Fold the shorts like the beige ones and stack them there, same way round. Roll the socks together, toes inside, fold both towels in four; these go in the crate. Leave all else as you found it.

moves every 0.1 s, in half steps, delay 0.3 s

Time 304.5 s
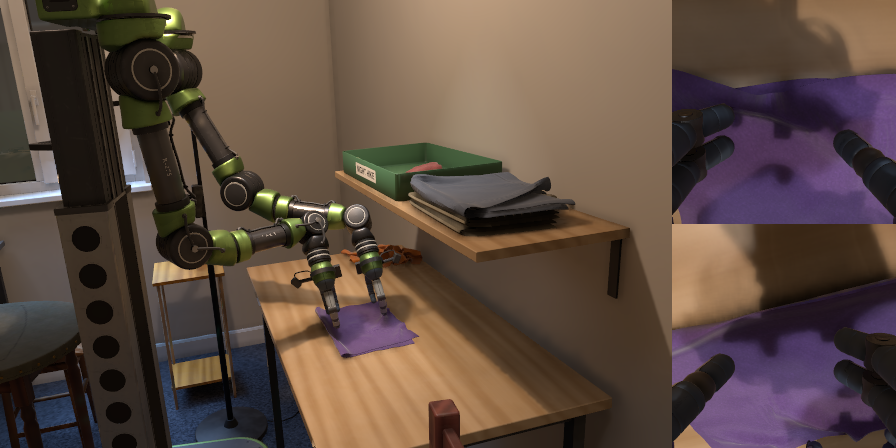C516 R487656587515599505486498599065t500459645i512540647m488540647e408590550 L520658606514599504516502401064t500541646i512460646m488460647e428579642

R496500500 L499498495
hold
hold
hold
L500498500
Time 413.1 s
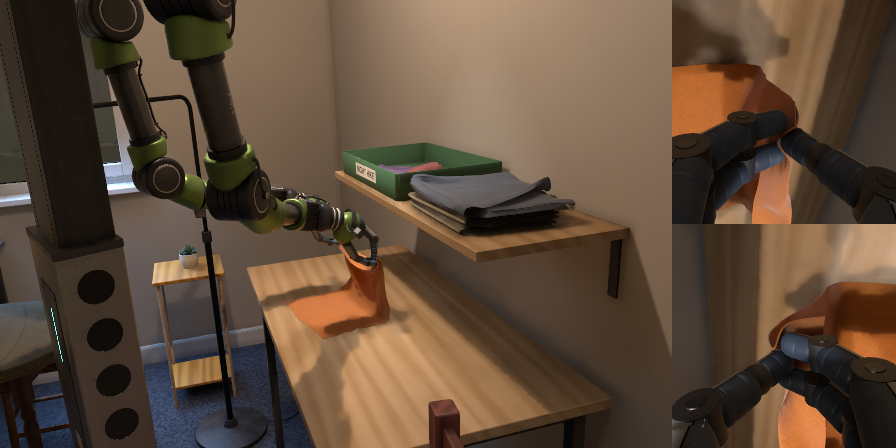C516 R514625605551585515425553460000t500497645i512506647m488502646e449556513 L490625655551585515579447531000t500507643i512494645m488494645e386558589

R458530478493500524500 L458530478494500526500
R459536479493500524500 L459536479493500524500
R461538480493500524500 L461538480493500524500
R464540479493500524500 L463540481493500524500
R465540480493500524500 L465540480493500524500
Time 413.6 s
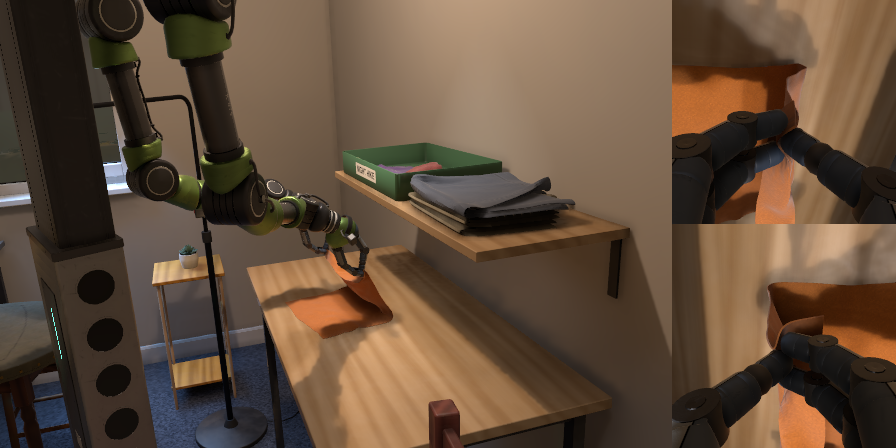C516 R505631600535593510417536458000t500497645i512506647m488502646e447557509 L480631651535593510587464533000t500507643i512494645m488494645e383558586

R467540481494500522500 L467538481493500524500
R471538483494500522500 L471538483494500522500
R474536485495500520500 L474536485495500520500
R479534485496500519500 L476536486496500519500
R480532486495500516500 L479532488495500516500
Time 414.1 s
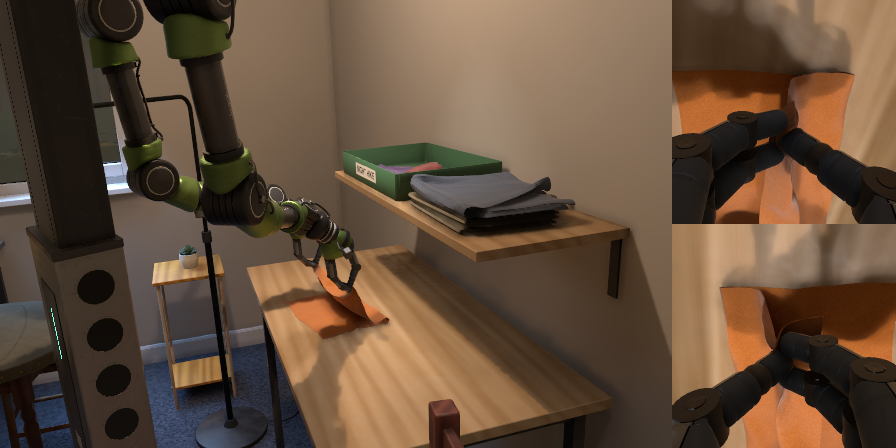C516 R497640596518598505412519456000t500497645i512506647m488502646e447557509 L472640647518598505592482535000t500507643i512494645m488494645e383558586

R484528488497500512500 L481528489497500512500
R488518493498500508500 L488518493498500508500
R493508496 L494508494
hold
hold
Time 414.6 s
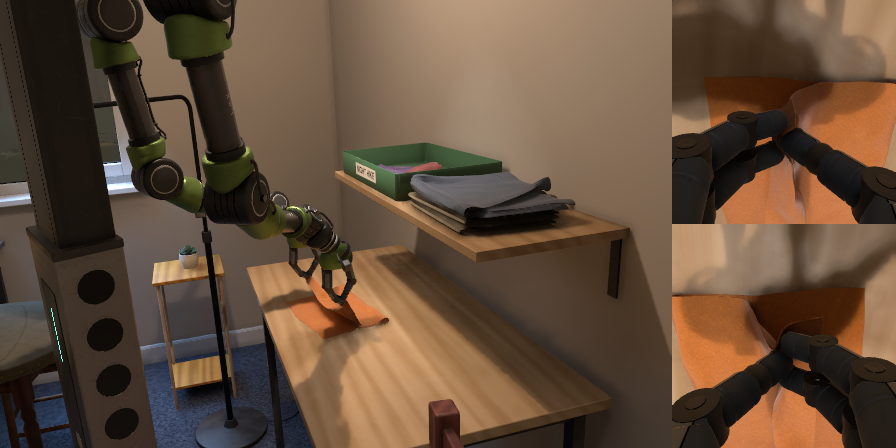C516 R493647593506600502410506456000t500497645i512506647m488502646e448557510 L468647644506600502593494535000t500507643i512494645m488494645e385558588

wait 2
R493506496501500503500 L494504494501500503500
R489512491500500504500 L487510490499500506500
R484520488499500506500 L480518486497500510500
R482522487498500508500 L478522487496500511500
R480526486498500508500 L478526487496500514500
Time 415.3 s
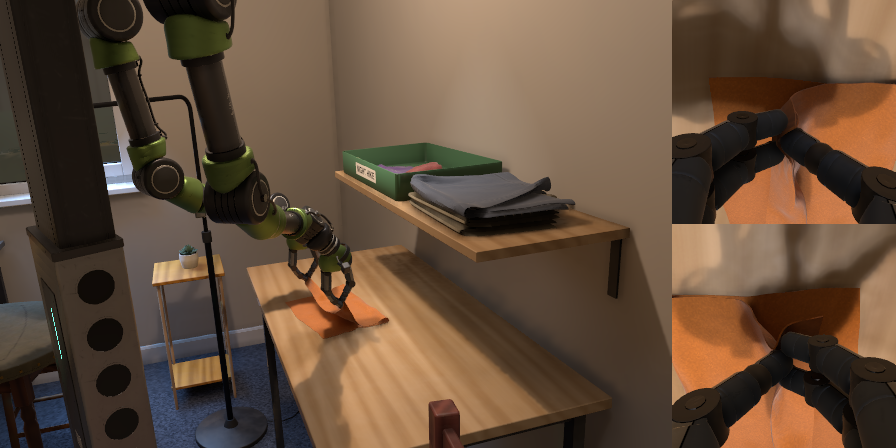C516 R492648593504600502410505456000t500497645i512506647m488502646e448557510 L467648644504600501594496535000t500507643i512494645m488494645e386558588

R482528487498500508500 L478528487496500514500
R482532487498500508500 L479532485496500514500
R484534488 L477532484497500512500
R485534489500500504500 L479532488498500511500
R487532490 L481532489497500510500
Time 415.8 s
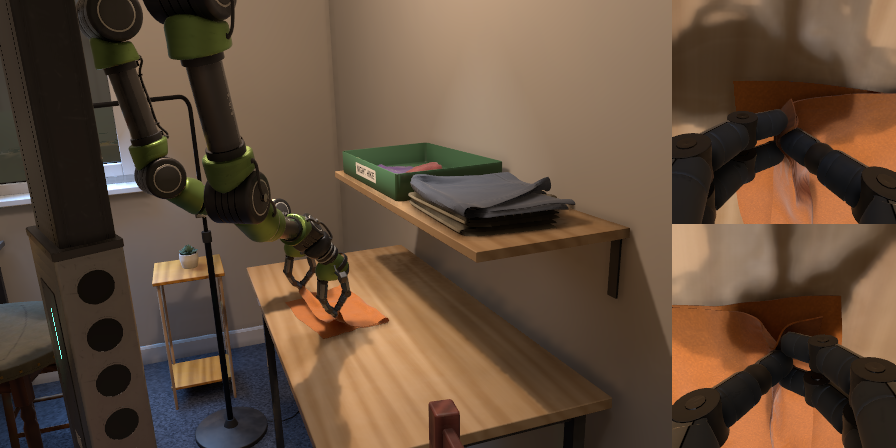C516 R488654591499600500410499456000t500497645i512506647m488502646e448557511 L462654641495600498593505535000t500507643i512494645m488494645e387558589

R488528493500500504500 L484530491498500508500
R491524495 L488524493499500506500
R495514497 L491516495500500504500
hold
hold
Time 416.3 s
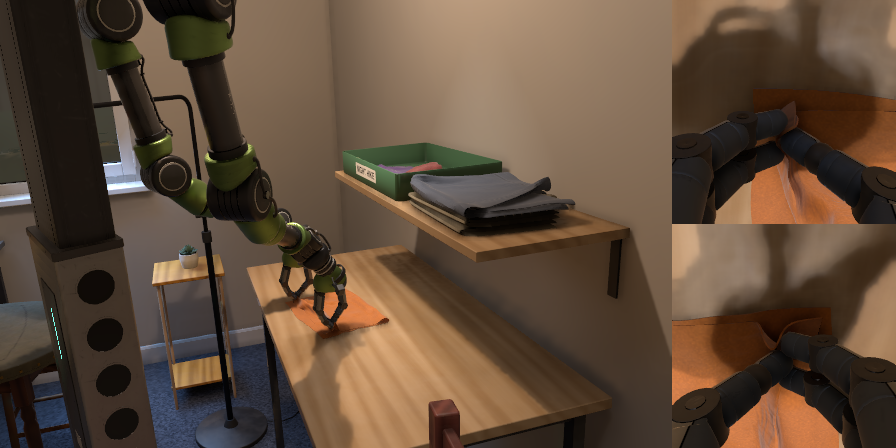C516 R485661589495600499410495456000t500497645i512506647m488502646e449556513 L458661639487599496593513535000t500507643i512494645m488494645e390557591

L499498497
R499500497
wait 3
L495498501
R501500498 L488500505
R502500497 L486502508
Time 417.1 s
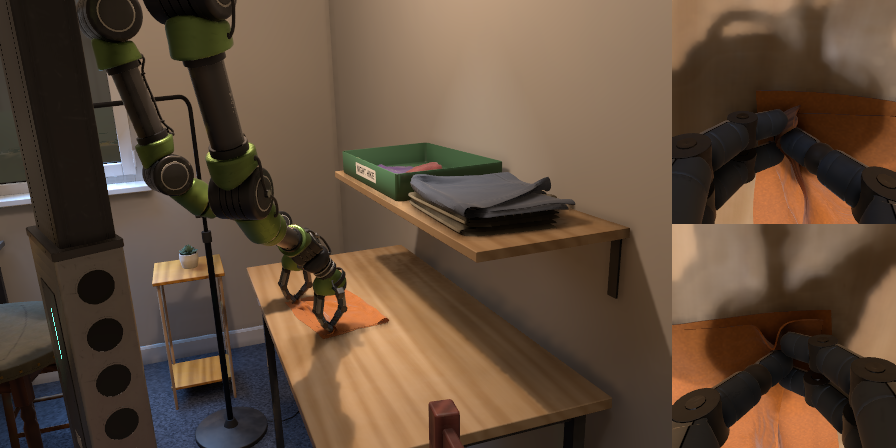C516 R485662589495600499410495456000t500497645i512506647m488502646e449556514 L457662638486599496593515535000t500507643i512494645m488494645e391557591

R502502497 L489506510
R501502498 L498506508
R501502498 L505506507
L509504505
L510502503i500506497
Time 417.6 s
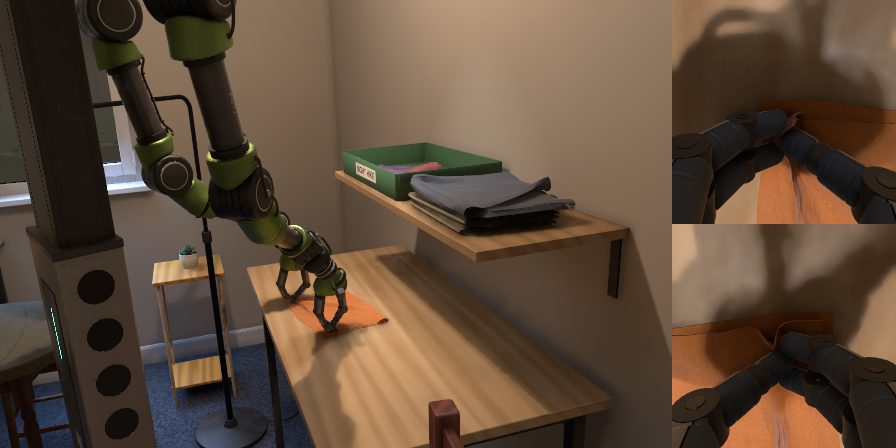C516 R485663588495600499410495456000t500497645i512506647m488502646e450556515 L456663640486599496593515535000t500506643i512493645m488494645e390557591

hold
hold
hold
L500500500
Rt500513493i500489495 Li500506498
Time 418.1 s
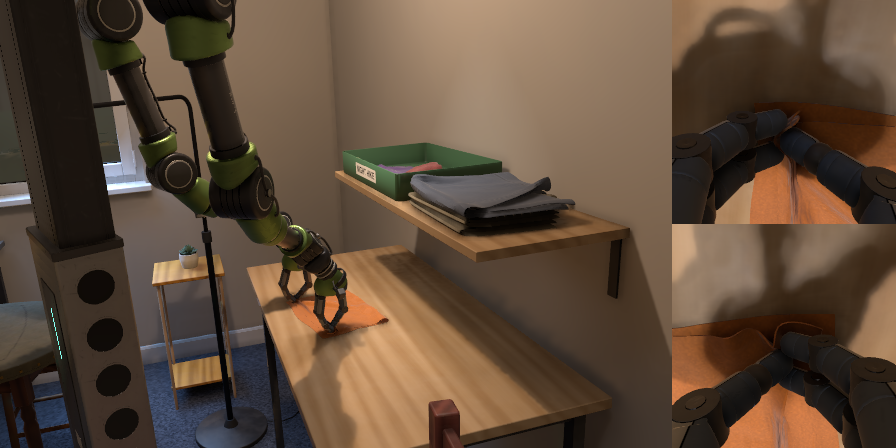C516 R485663589495600499410495456000t500497645i512506647m488502646e450556515 L457663641486599496593515535000t500506642i512493645m488494645e393556593

Rt500503496i500497497m500500498 L500498500t500501500i500499500m500499500
Rt500485500i500513500m500516501 Lt500515502i500486501m500486501
R501498498t500475501i500521500m500523501 L498496499t500524503i500477502m500477502
Rt500475501i500524500m500523501 Lt500524502i500479501m500478501
Rt500482500i500516500m500519500 L499496497t500518501
Ri500508500m500510500 Lt500513501
R498498499i500502500 Lt500510501
Rt500499500 L499500497i500499500
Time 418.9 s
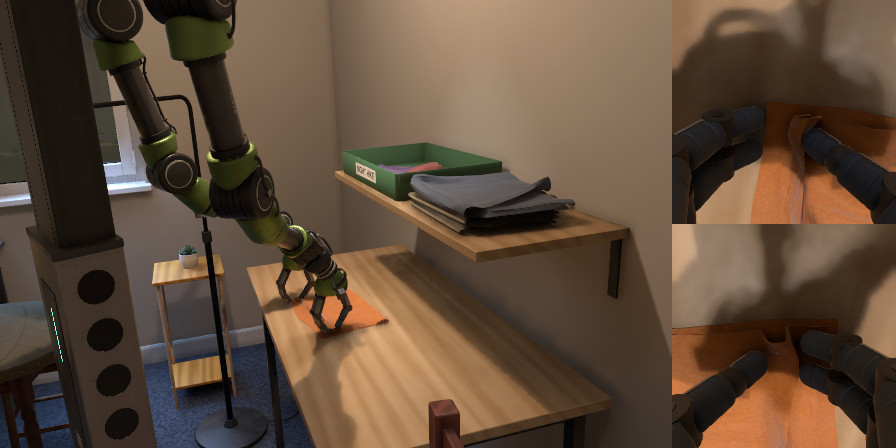C516 R486663588495600499410495456028t500477646i512523647m488520647e450556515 L457663641486599496593515535031t500524645i512475647m488476647e393556593

L499500497
R498498499 Lt500504501
L498500499t500502501
R498496499 Lt500501501
hold
R501498498 L499500497t500500501
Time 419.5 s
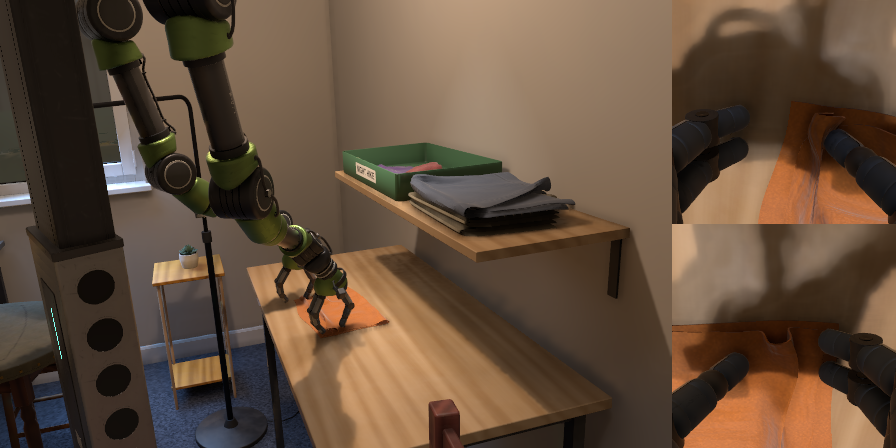C516 R485663588495600499410495456045t500468645i512530647m488530647e450556515 L458662641486599496593514535049t500535645i512470646m488469646e392556593

Lt500499500
Lt500499500
Lt500498500
hold
R498498499 L493500496t500498500
L488502493t500498500
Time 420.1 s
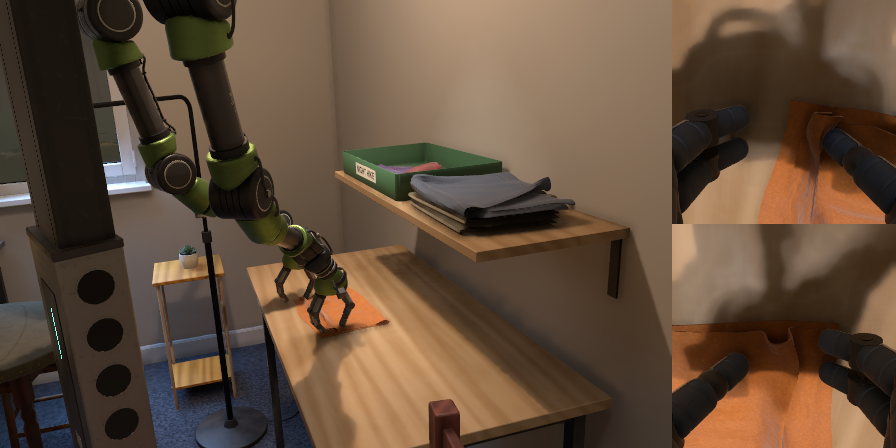C516 R486662588495600499410495456045t500468645i512530647m488530647e450556514 L458662641486599496593514535047t500534646i512470646m488469646e392556593

L482502487
L479502485
R499496497 L476502481
L476502481
R499494497 L480500483
R498492499 L484496488t500499499
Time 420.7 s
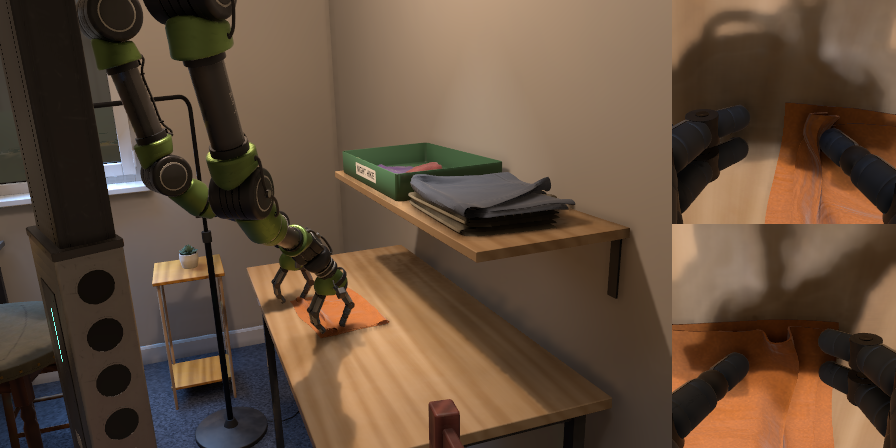C516 R485662589495600499410495456045t500468645i512530647m488530647e450556514 L455662639486599496593514535045t500532646i512470646m488469646e390557591

R498488499 L491488492500502500500
R498482499 L495476497500504496500
R500476500 L504460498501508491500
R500470500 L508446498502512485500
R499464497 L518434497504518481500
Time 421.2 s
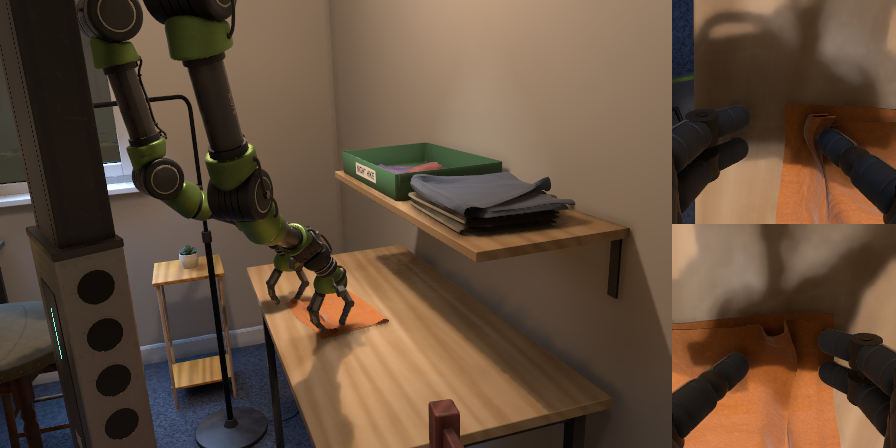C516 R485661588495600499410495456045t500468645i512530647m488530647e449556513 L452662637486599496593514534044t500531645i512470646m488469646e386558588

R498456496 L526430495504526481500
R499460497 L528440496505524484500
R498474499 L518464497
L508484498500506496500
R500496500
